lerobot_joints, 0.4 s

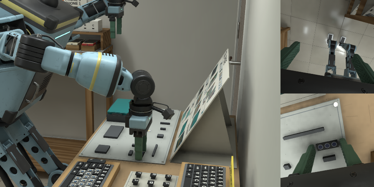R joints 128 56 -119 76 -79 73 18, 563 -459 868, 0 0 -100, -3 -100 0, 52. L joints 140 57 -77 131 121 -105 80, 329 231 1105, 0 0 -100, 0 -100 0, 110. Torso joints 402. Base. Camera 757 -1616 1405, -16 94 -29, 98 17 1
{"right_j1.pos": 128.4, "right_j2.pos": 56.2, "right_j3.pos": -118.6, "right_j4.pos": 75.7, "right_j5.pos": -78.7, "right_j6.pos": 73.1, "right_j7.pos": 17.9, "right_grip.pos": 47, "left_j1.pos": 140.1, "left_j2.pos": 56.9, "left_j3.pos": -77.2, "left_j4.pos": 131.1, "left_j5.pos": 121.5, "left_j6.pos": -104.7, "left_j7.pos": 79.8, "left_grip.pos": 100, "t1.pos": 401.7, "forward.pos": 0.0, "left.pos": 0.0, "turn_left.pos": 0.0}

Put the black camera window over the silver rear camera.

{"right_j1.pos": 128.1, "right_j2.pos": 56.2, "right_j3.pos": -118.6, "right_j4.pos": 75.6, "right_j5.pos": -78.8, "right_j6.pos": 72.8, "right_j7.pos": 17.9, "right_grip.pos": 35, "left_j1.pos": 140.1, "left_j2.pos": 56.9, "left_j3.pos": -77.2, "left_j4.pos": 131.1, "left_j5.pos": 121.5, "left_j6.pos": -104.7, "left_j7.pos": 79.8, "left_grip.pos": 100, "t1.pos": 401.7, "forward.pos": 0.0, "left.pos": 0.0, "turn_left.pos": 0.0}
